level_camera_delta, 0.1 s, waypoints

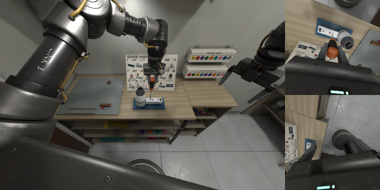R 396 299 281, 0 100 0, 52 0 -86, 110. L 61 406 455, 0 100 0, -100 0 -9, 31. Base. Camera 641, 0 76 65, 100 0 0

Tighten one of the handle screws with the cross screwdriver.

R500500501 L500503501500554499469 B500500500
